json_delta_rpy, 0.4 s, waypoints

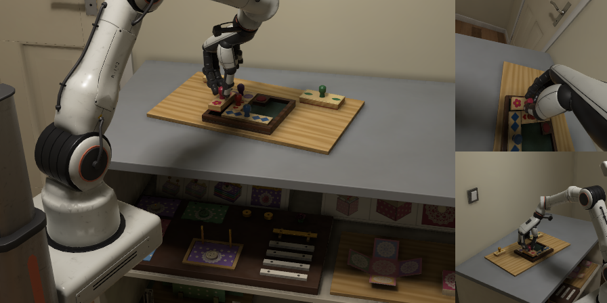R 659 60 888, -6 -5 -100, 33 94 -7, 9, tips 21 52 177, 31 84 178, 6 81 175, -14 57 87, -30 56 78. Camera -822 -986 1753, 71 49 -50, 56 -83 -3

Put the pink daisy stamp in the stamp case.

{"arm": {"position": {"x": -1.4, "y": -0.1, "z": -5.5}, "rotation": {"roll": 0.5, "pitch": -0.4, "yaw": 0.7}, "grip": 0.00, "thumb": {"thumb_x": 1.6, "thumb_y": 12.9, "thumb_z": -4.1}, "index": {"index_x": -0.4, "index_y": -10.2, "index_z": -3.4}, "middle": {"middle_x": 0.3, "middle_y": -5.0, "middle_z": -2.4}, "ring": {"ring_x": -0.2, "ring_y": 0.2, "ring_z": 0.4}, "little": {"little_x": 0.6, "little_y": 0.0, "little_z": 0.4}}}
